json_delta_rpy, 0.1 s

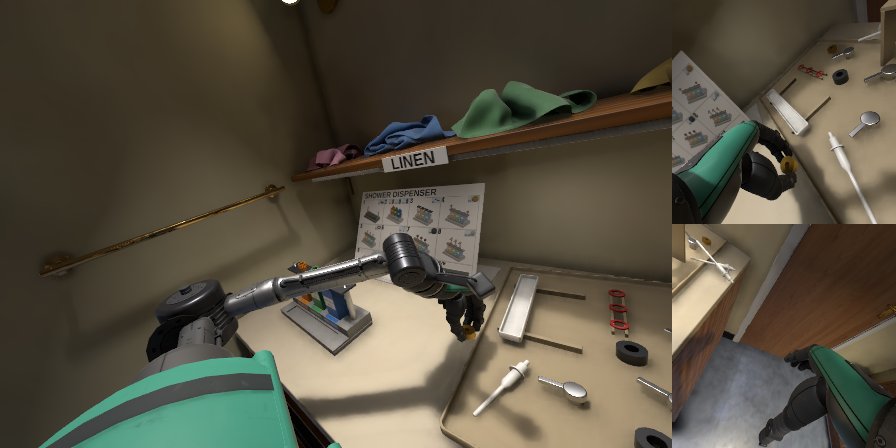R 447 -217 94, 0 0 -100, 100 1 0, 96, tips 15 -12 123, 21 106 124, 4 106 125, -13 107 122, -28 104 102. L 472 392 68, 0 0 -100, -97 -22 0, 19, tips 15 -29 124, 24 -64 125, 6 -63 125, -9 -41 57, -21 -41 52. Base. Head 67 9. Camera 175 85 441, 32 91 -27, 88 -39 -27

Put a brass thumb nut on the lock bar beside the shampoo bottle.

{"left": {"position": {"x": -5.5, "y": 22.3, "z": 15.8}, "rotation": {"roll": 0.0, "pitch": 0.0, "yaw": 5.5}, "grip": 0.05, "thumb": {"thumb_x": 0.0, "thumb_y": -2.0, "thumb_z": 0.0}, "index": {"index_x": 0.0, "index_y": 1.9, "index_z": 0.5}, "ring": {"ring_x": -0.9, "ring_y": -1.0, "ring_z": -1.3}}}
